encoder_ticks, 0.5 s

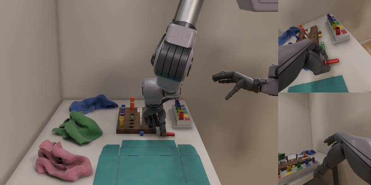R joints 16 -7 59 91 -66 -66, 489 61 131, -6 89 -44, 70 35 62, 96, tips 15 -12 123, 26 105 124, 5 106 125, -16 106 122, -40 102 103. L joints -39 19 108 19 -33 19, 241 331 19, -3 -25 -97, -98 -18 7, 15, tips 15 -26 125, 22 -67 126, 5 -43 74, -11 -40 66, -27 -38 59. Torso joints 708. Base. Camera -1129 424 533, 97 0 -25, 0 -100 0
2230,1973,2722,3088,1299,1295,96,15,-12,123,26,105,124,5,106,125,-16,106,122,-40,102,103,1609,2259,3272,2260,1671,2268,15,15,-26,125,22,-67,126,5,-43,74,-11,-40,66,-27,-38,59,708,0,0,2048

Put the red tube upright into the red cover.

2230,1973,2722,3088,1299,1295,96,15,-12,123,26,105,124,5,106,125,-16,106,122,-40,102,103,1611,2282,3258,2309,1692,2236,6,15,-32,125,22,-61,126,5,-43,74,-11,-40,66,-27,-37,59,708,0,0,2048
